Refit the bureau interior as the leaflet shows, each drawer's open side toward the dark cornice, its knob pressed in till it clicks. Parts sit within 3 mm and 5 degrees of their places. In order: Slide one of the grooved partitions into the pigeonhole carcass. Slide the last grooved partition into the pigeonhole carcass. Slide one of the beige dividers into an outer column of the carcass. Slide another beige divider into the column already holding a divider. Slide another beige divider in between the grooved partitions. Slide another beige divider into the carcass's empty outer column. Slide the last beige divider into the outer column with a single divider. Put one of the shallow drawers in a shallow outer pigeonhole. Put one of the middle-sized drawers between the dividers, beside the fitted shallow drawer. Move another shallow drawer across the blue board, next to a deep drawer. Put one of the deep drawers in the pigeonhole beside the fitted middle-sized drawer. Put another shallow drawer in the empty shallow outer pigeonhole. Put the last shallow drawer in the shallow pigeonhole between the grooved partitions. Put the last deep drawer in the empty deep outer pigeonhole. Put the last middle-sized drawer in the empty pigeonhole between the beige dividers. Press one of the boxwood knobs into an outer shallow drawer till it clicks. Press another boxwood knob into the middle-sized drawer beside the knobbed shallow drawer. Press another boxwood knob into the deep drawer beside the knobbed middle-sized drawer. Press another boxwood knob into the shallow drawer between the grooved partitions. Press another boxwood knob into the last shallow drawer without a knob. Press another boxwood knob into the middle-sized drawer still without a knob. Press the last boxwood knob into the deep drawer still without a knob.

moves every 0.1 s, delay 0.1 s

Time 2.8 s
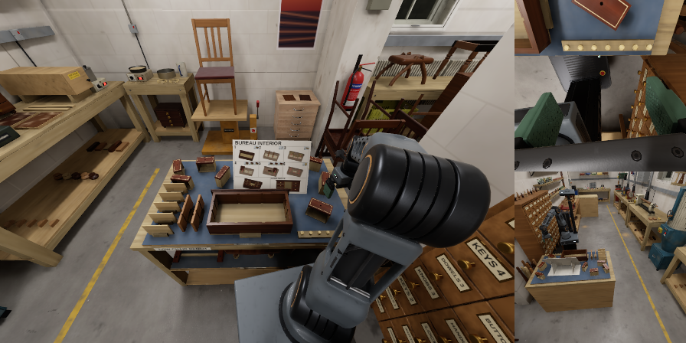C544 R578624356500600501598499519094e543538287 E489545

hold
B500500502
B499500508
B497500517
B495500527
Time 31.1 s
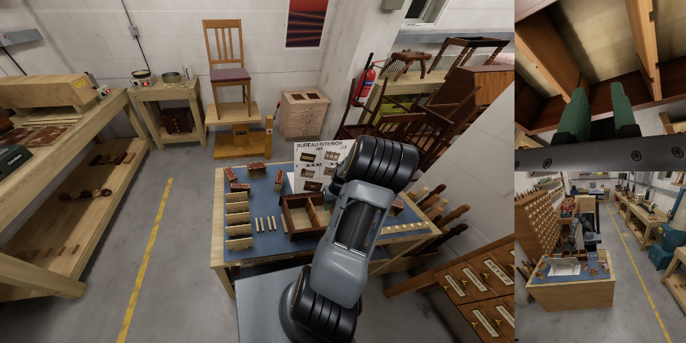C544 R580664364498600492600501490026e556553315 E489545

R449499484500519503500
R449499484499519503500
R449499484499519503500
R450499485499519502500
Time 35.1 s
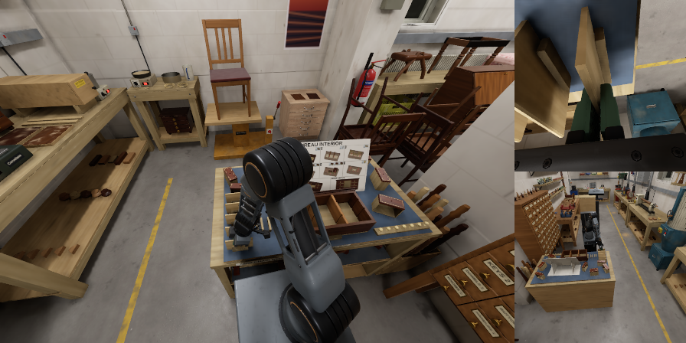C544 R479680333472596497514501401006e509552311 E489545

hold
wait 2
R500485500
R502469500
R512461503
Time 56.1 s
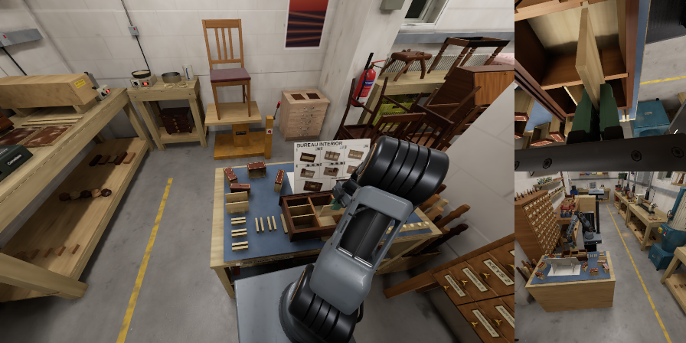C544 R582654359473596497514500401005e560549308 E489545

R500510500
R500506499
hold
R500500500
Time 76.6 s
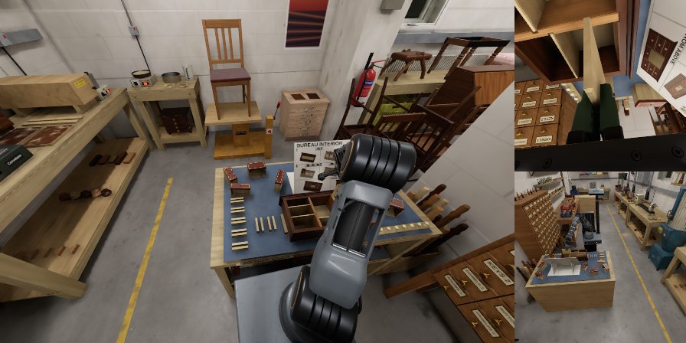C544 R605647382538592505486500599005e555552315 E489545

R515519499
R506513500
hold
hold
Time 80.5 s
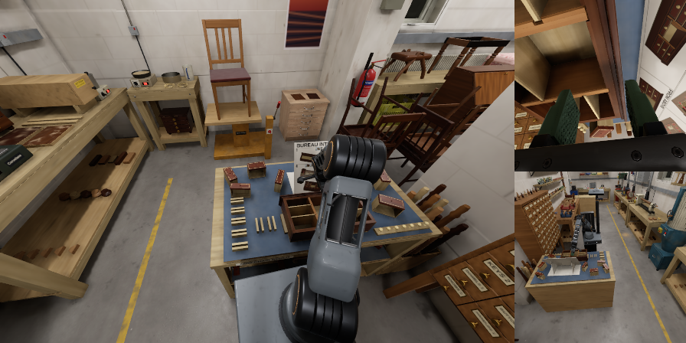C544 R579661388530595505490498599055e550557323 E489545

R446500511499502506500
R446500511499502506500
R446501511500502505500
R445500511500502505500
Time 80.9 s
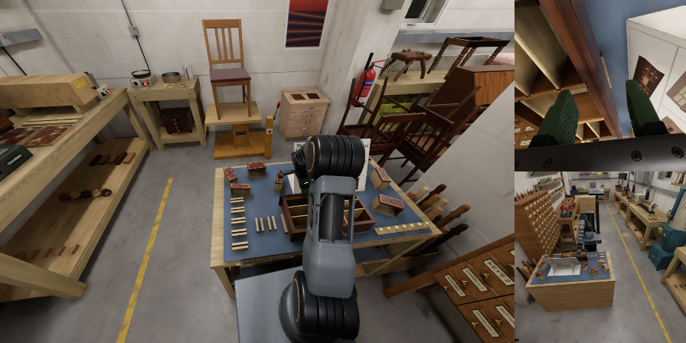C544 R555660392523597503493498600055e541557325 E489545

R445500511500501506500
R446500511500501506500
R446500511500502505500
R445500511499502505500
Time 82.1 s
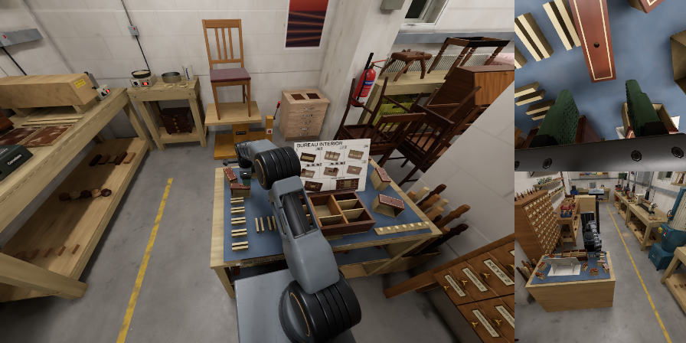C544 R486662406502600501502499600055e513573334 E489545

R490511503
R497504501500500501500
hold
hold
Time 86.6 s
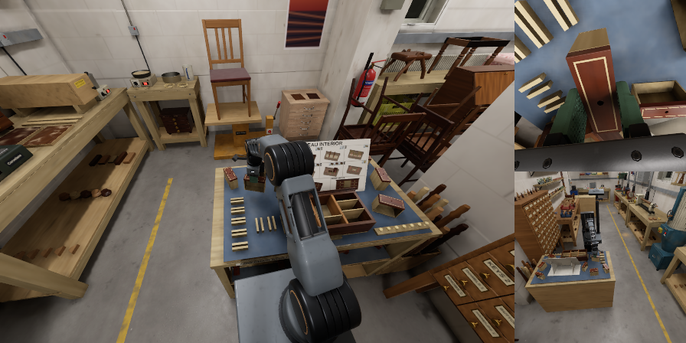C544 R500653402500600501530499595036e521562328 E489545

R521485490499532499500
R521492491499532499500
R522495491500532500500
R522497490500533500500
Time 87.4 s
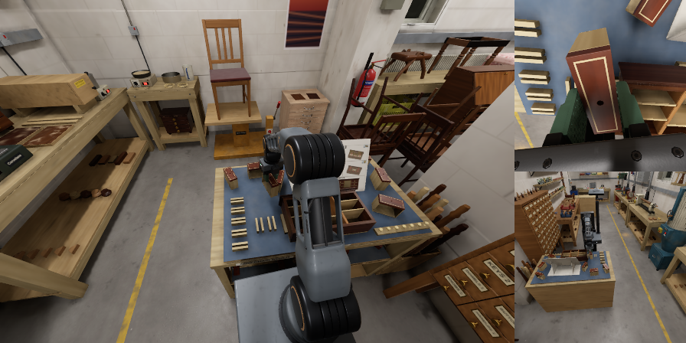C544 R517646394500600501594500533036e529554321 E489545

R521499490500533500500
R521498490500533499500
R522498490499532499500
R521498490500532500500
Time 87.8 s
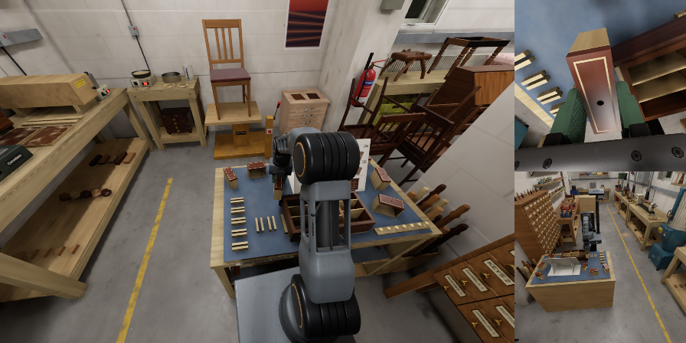C544 R527645390500600501599500484036e532551317 E489545

R521499490500533500500
R521498490500533500500
R521499491500532500500
R521500490500532500500
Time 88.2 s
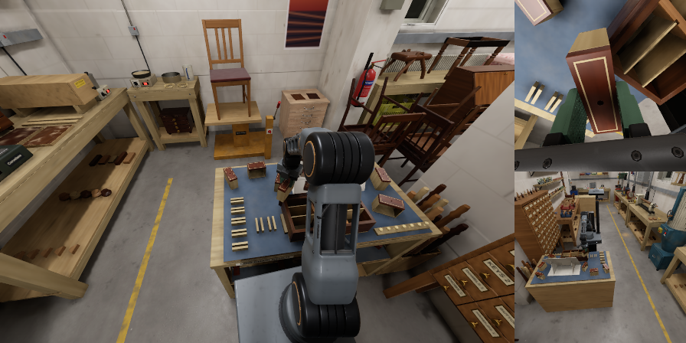C544 R536644386500600501579500439036e536548314 E489545

R522501491500532499500
R522503490500532499500
R520506491500531500500
R516510492500526500500
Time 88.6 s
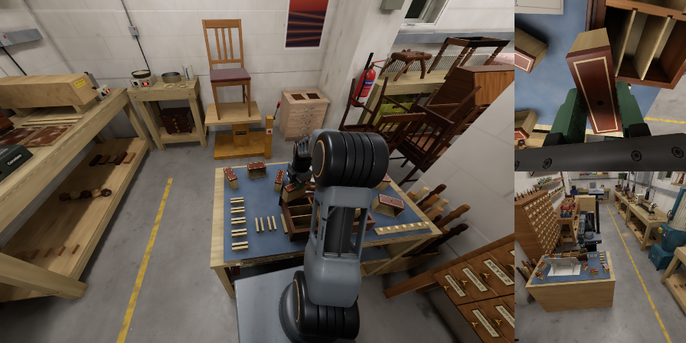C544 R547646381501600500536500407036e540547311 E489545

R511513495500518500500
R506509497500509500500
R502503499
hold
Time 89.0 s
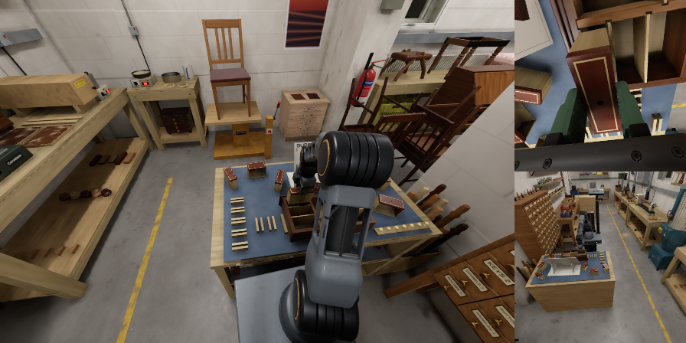C544 R551650379500600500514500401036e541547312 E489545

hold
R500505501
R500510501499500500500
R500512500
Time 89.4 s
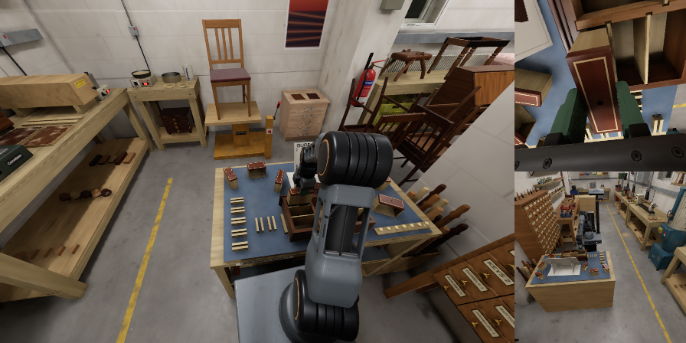C544 R551652379500600500514500401036e542548314 E489545

R500514500
R500521500
R500527500
R500530500
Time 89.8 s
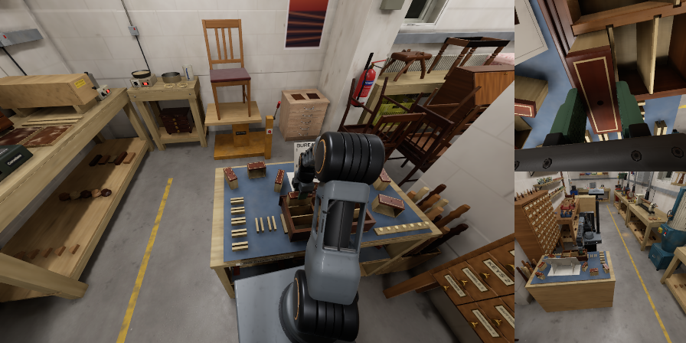C544 R551659379500600499514499401036e542551317 E489545

R500530500
R500524500
R500515500
R500507500
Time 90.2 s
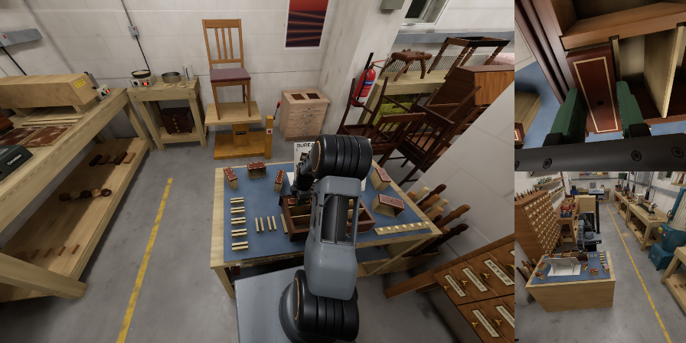C544 R551671379500600499514499401036e543556324 E489545

hold
hold
R500500500500500500514
R500500500500500500505
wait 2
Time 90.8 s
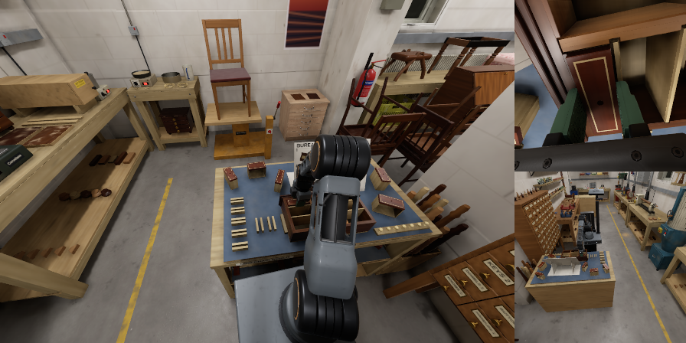C544 R551672379500600500514500401036e543557325 E489545

hold
hold
R499498500
R495486502501502500500
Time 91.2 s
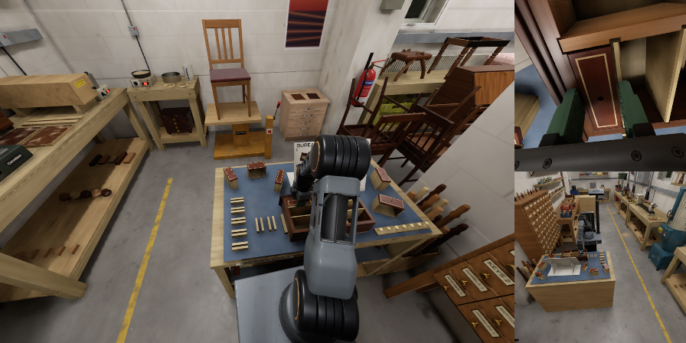C544 R551672379500600500514500401041e543557325 E489545

R489475506502504501521
R477477513504509503500
R465485520505514505500
R459492524506517506500
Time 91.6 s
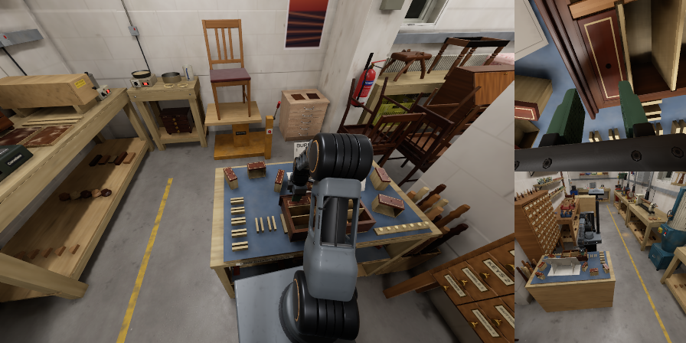C544 R543663383497600504503504400045e541554321 E489545

R458496524506517506500
R458498524506517506500
R458499524505517507500
R459499524505516508500
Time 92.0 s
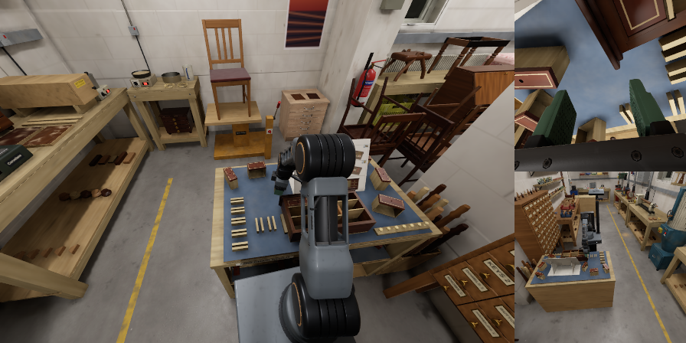C544 R525661394491599514477512403062e534555323 E489545

R459499524505516508500
R458499524505516508500
R458499524505516509500
R459498524505516510500
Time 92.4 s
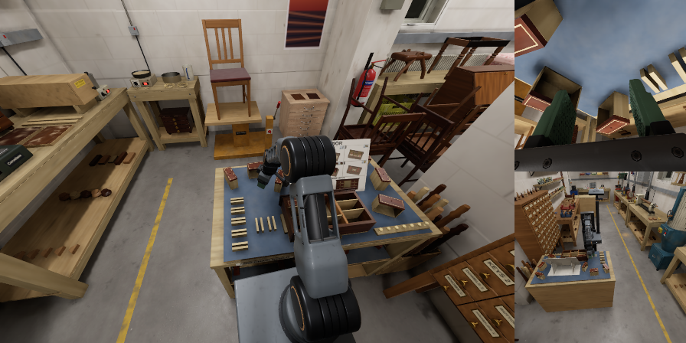C544 R507661404484596524453514413062e527559326 E489545

R459498523504516510500
R459498524504516510500
R459499524504516510500
R459499524503515511500
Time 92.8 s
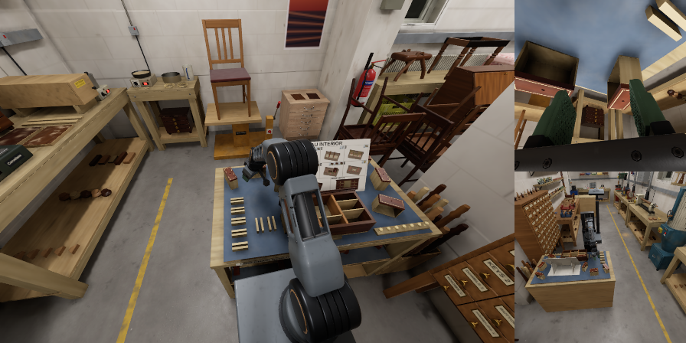C544 R489660414477591534432510428062e520564330 E489545

R458499524503515511500
R458501524503515512500
R461505523503514512500
R469512518502511509500
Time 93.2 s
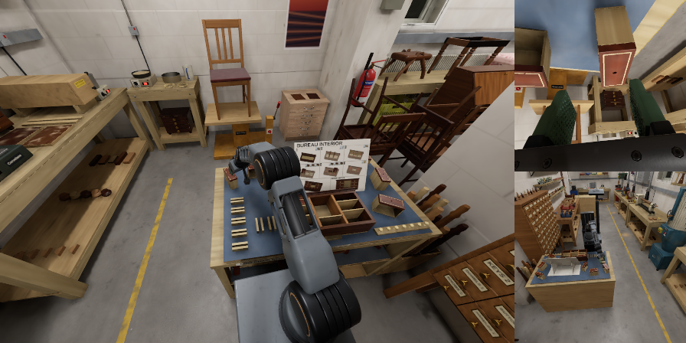C544 R469660426470584545415498447062e511575335 E489545

R479516512501507506500
R490512507
R498505502501501501500
hold
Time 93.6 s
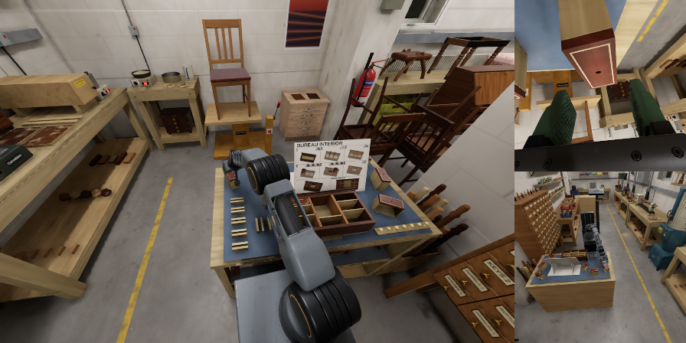C544 R463665429469582547412493453062e508582337 E489545

hold
R496510507
R492519512
R492522512
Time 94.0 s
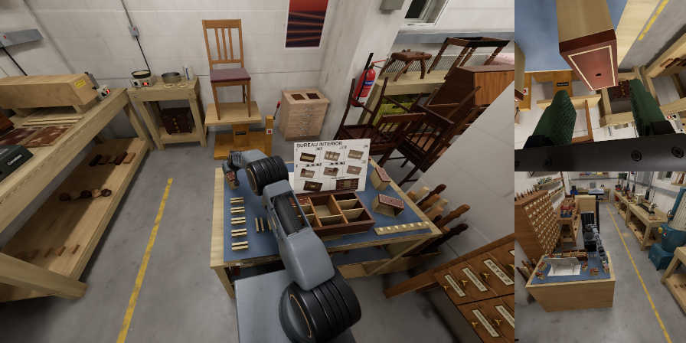C544 R462668431469582548412494453062e507584338 E489545

R494516509
R497509505
hold
hold
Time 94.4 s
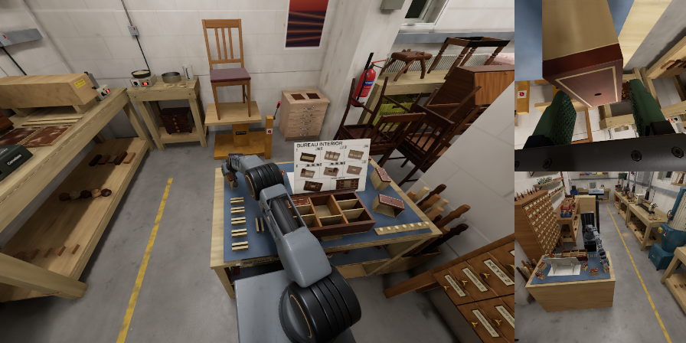C544 R459674434469582548412494453062e506593341 E489545

R500499500500500501460
R500500500500500501460
R501500500500500500460
hold
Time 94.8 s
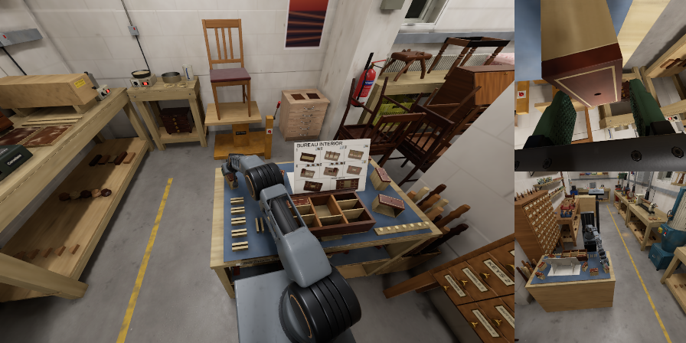C544 R459674434468582548412493453062e506593341 E489545

hold
R500500500500500500460
R500500500500500500490
R500500500500500500490
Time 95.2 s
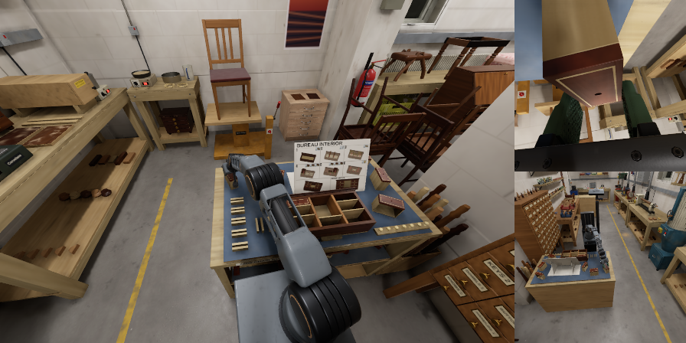C544 R460674434468582548412493453046e506593341 E489545

R500500500500500500490
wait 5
R501485499
R504470497500499499500
R512459491499496499500
R520460485498492498500
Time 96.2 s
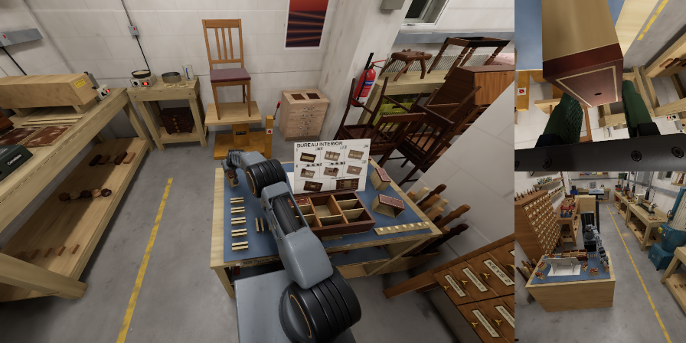C544 R461665433468582547413494452046e507588340 E489545

R529464479498489497500
R535472474498487497500
R539480470497485497500
R541486469497483497500
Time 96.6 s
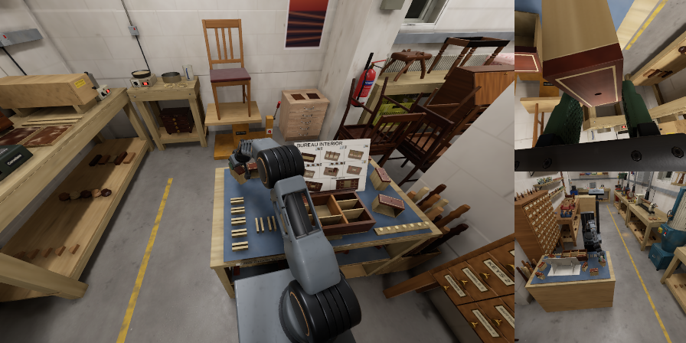C544 R474651423464585539422496438046e514571333 E489545

R542491468497483498500
R542494468498483498500
R542496468498483498500
R543496467498483499500
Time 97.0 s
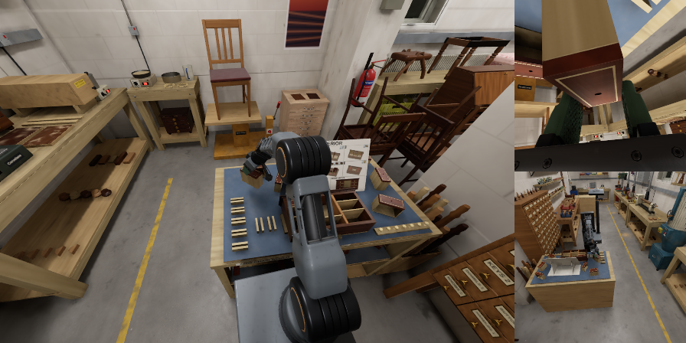C544 R494647408459587526442496419046e527557324 E489545

R543496467498483500500
R543496468498482500500
R543497468499482501500
R543497468499483502500
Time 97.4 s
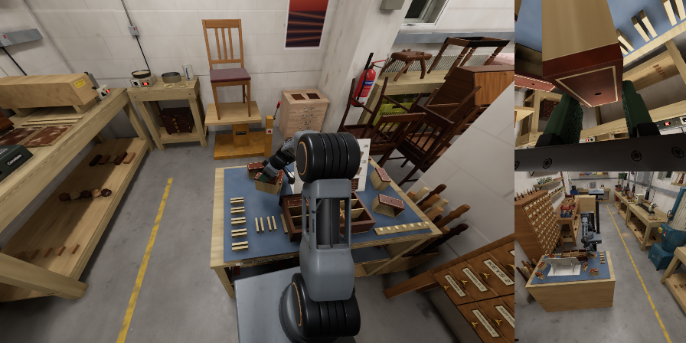C544 R513646394453588513465495407046e536551318 E489545

R543496467499483502500
R543495468499483502500
R543496468500483503500
R542497469500483503500
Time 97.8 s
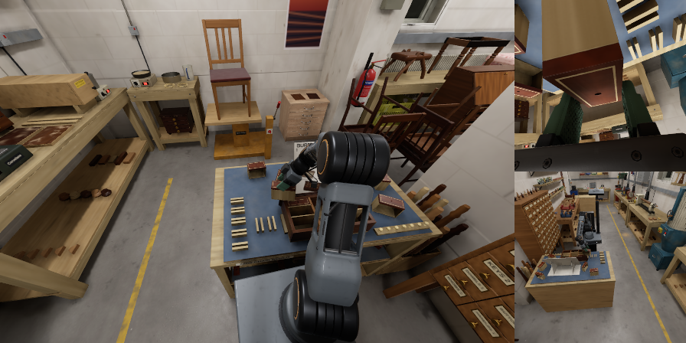C544 R529644381449586502486494401046e542549314 E489545

R540500470500484504500
R536504472500486504500
R528511479500489503500
R518515487499493502500
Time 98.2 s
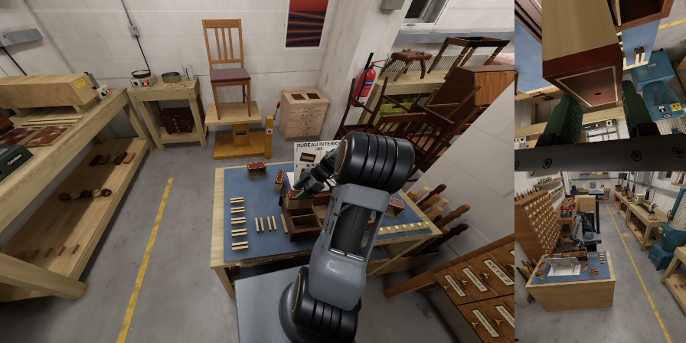C544 R546645368445583490510495401046e551549312 E489545

R509511494499496501500
hold
hold
hold
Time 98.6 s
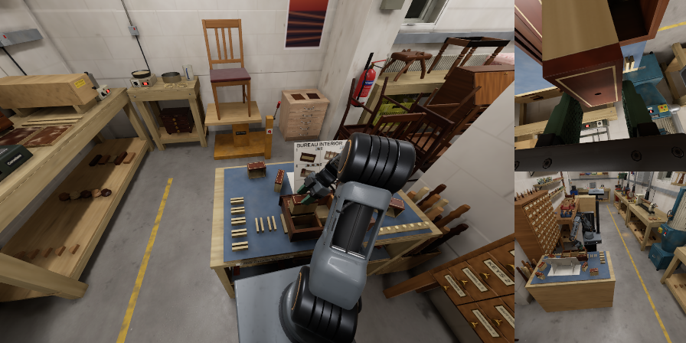C544 R549648367445582487514494401046e553550314 E489545

R500506500
R501512500
R501518500
R500523500
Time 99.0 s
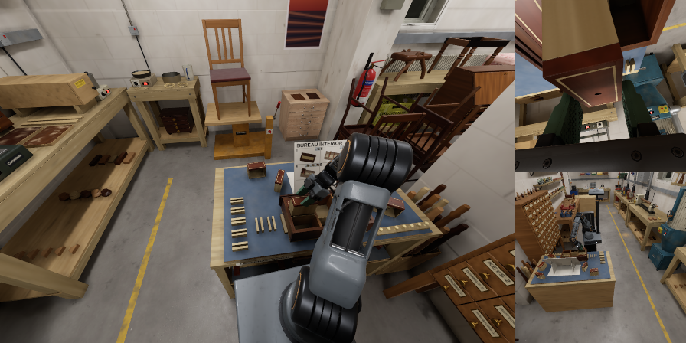C544 R549652367445582487514494401046e553551315 E489545

R500530500
R500534500
R500529500
R500520500
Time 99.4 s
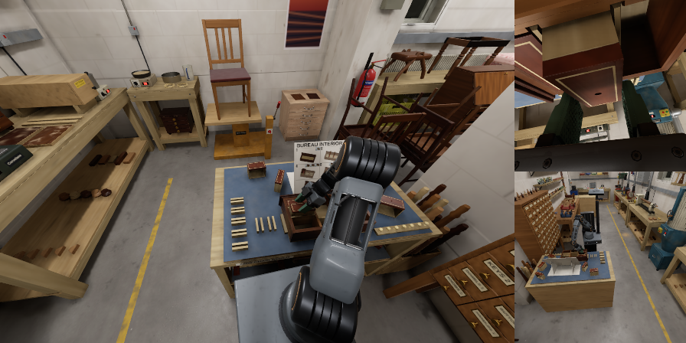C544 R549665366445582487514493401046e556557321 E489545

R500510500
hold
hold
hold
R501499500503500500506
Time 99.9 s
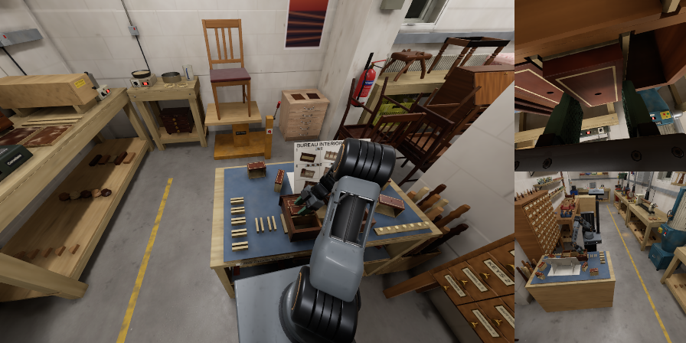C544 R549669366445582487513494401046e557560324 E489545

R501499500506500500500
R500500500505500500500
R500502501
hold
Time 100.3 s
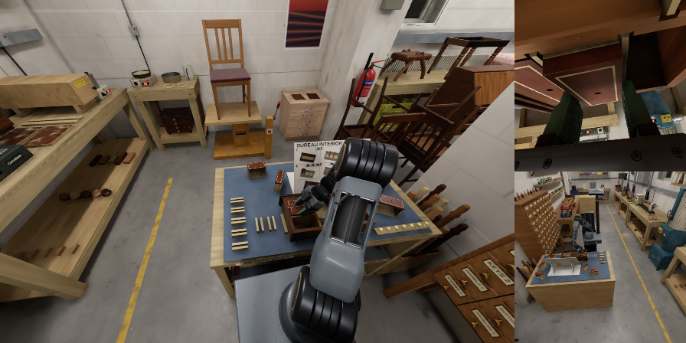C544 R549669366445583491514499401046e557559323 E489545

R500501501501500501500
hold
hold
hold
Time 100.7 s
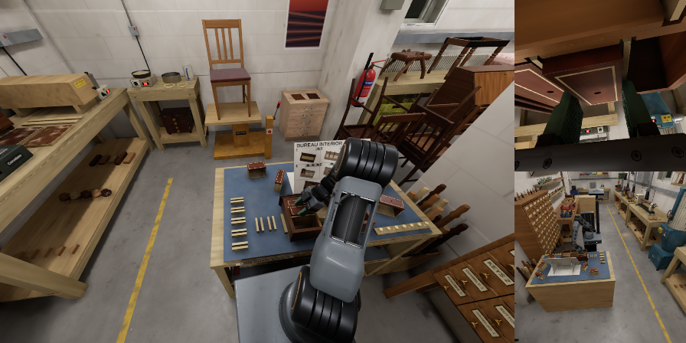C544 R549669366444583492514499401046e557560324 E489545

hold
R500500500501500500514
R500500500501500500506
hold
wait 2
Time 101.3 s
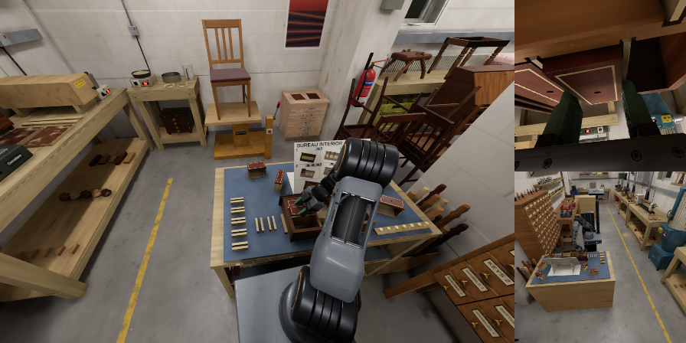C544 R549669366445583492514500401051e557560323 E489545

hold
R499492500
R499477500
R497463499503496499500
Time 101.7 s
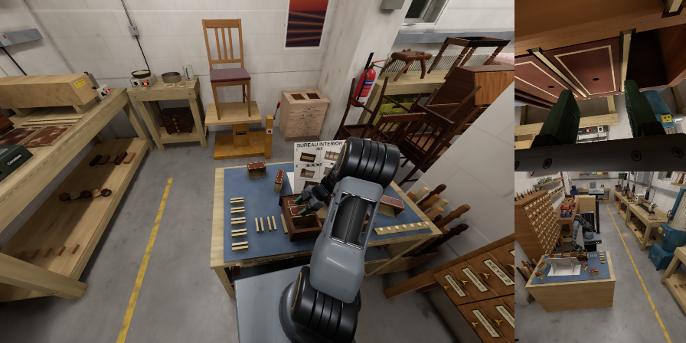C544 R549667366444583493514500401052e557559322 E489545

R494453498506492497500
R490450497509487495518
R485451496512480493500
R482457495513476492500
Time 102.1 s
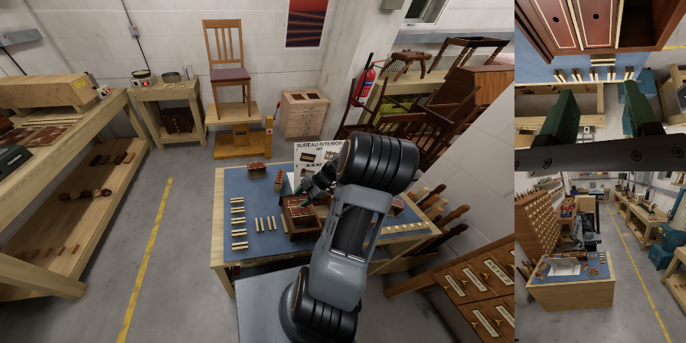C544 R546647366450587494529510405052e550548311 E489545

R480464495514473492500
R480472495514472491500
R481476495513471490500
R481480494511470490500
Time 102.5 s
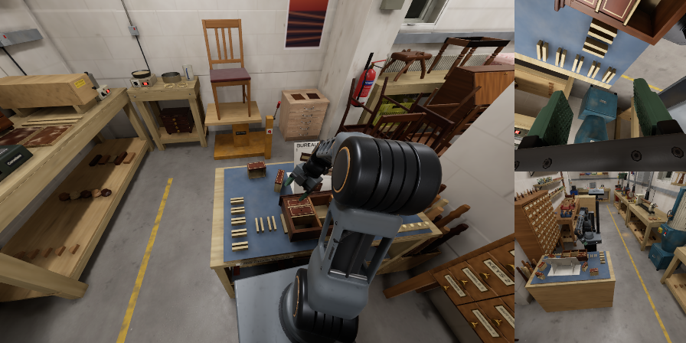C544 R537632363465594496566521428070e541540296 E489545

R481482495510470491500
R481483495509470491500
R480484495507470490500
R480486495506470489500
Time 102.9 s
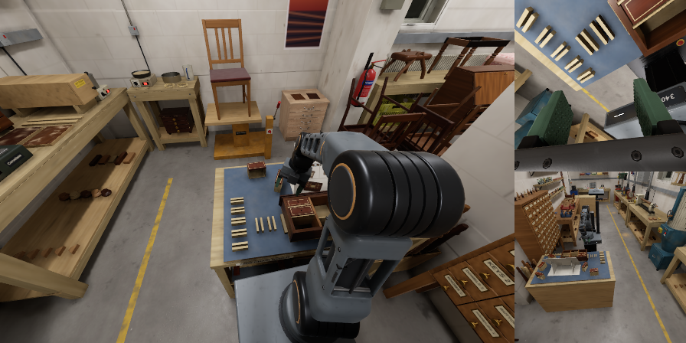C544 R528623361481598498593517469070e536537286 E489545

R481488495505470489500
R483494495503473491500
R487503496502479493500
R492506498501487496500
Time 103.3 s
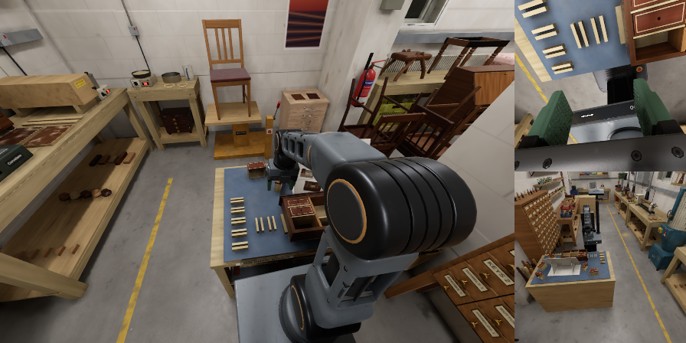C544 R520620359497600500599503511070e534537282 E489545

R497504499500495498500
R500501500500499500500
hold
R500500500
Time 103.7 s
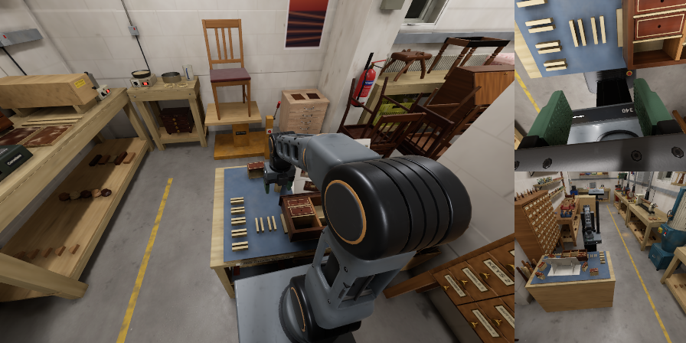C544 R519621359500600501598500519070e534537282 E489545

B497500500
B488500499
B475500497
B462500495
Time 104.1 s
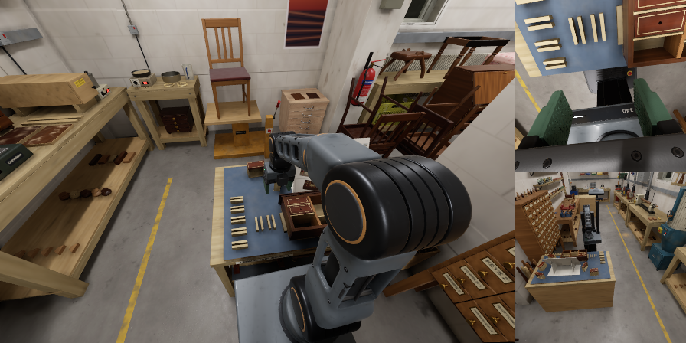C545 R519621358500600500598500519070e534537282 E489544

B451500493
B444500492
B439501491
B437501491
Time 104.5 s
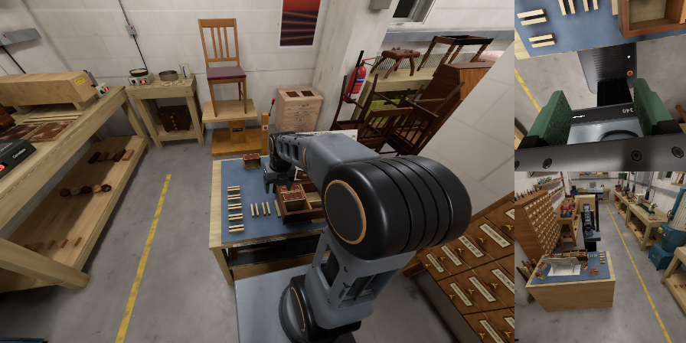C544 R519621359500600501598500519070e533537285 E489545

B439501493
B444500495
B452500495
B461500495
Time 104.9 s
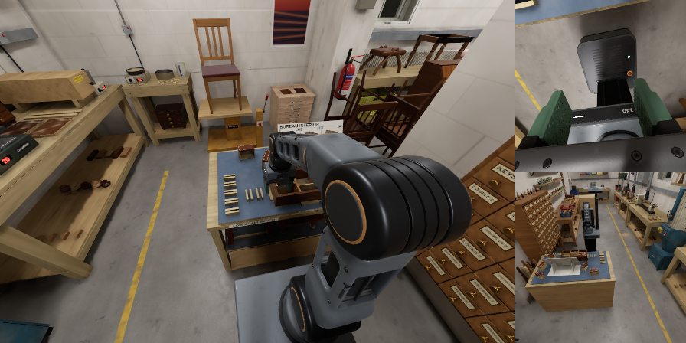C544 R519621359500600501598500519070e534537282 E489545

B473500496
B487500498
B498500502
B502500508
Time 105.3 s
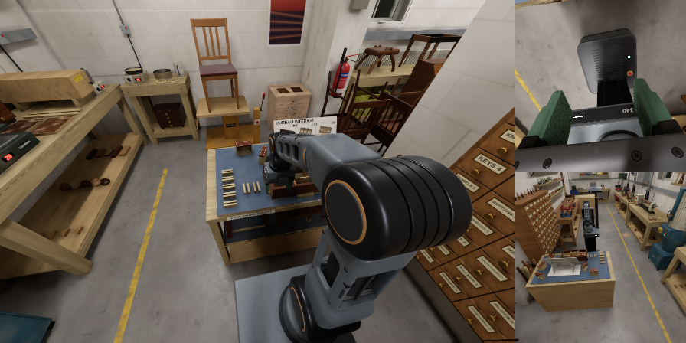C544 R519621359500600501598500519070e534537282 E489545

B503500515
B504500522
B506500529
R499500501 B507500535
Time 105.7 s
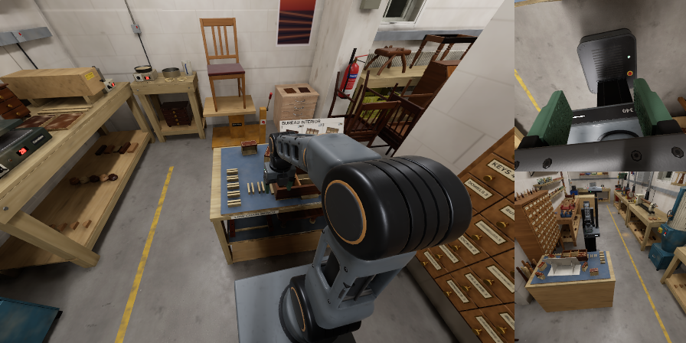C544 R519621359500600501598500519070e534537281 E489545

R499500500 B508500541
B508500546
B510501552
B511501557
